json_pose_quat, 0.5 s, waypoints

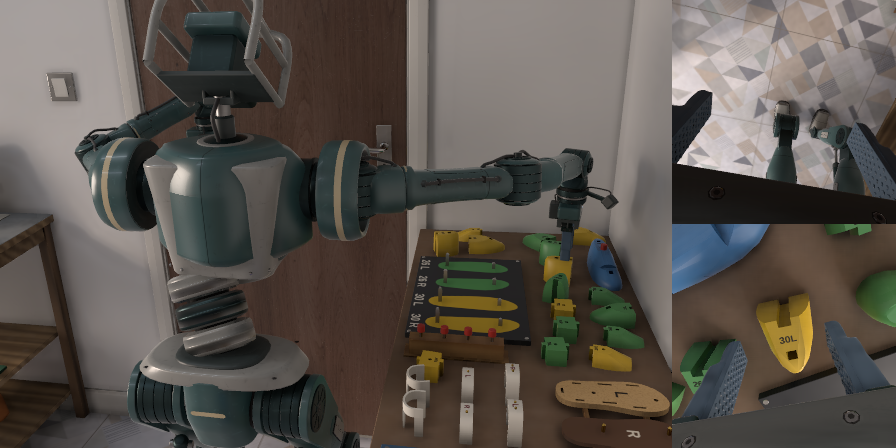R 433 -652 82, 0 0 -100, -98 19 0, 64. L 491 229 228, 0 0 -100, 0 -100 0, 110. Base. Camera -1069 -447 716, 91 21 -36, 21 -98 -4
{"right": {"position": [0.433, -0.652, 0.082], "rotation": [0.003, -0.636, 0.771, 0.001], "gripper": 0.064}, "left": {"position": [0.491, 0.229, 0.228], "rotation": [0.000, 1.000, 0.000, 0.000], "gripper": 0.110}, "base": [0.000, 0.000, 0.000]}

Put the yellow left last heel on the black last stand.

{"right": {"position": [0.431, -0.652, 0.015], "rotation": [0.003, -0.637, 0.771, 0.001]}}
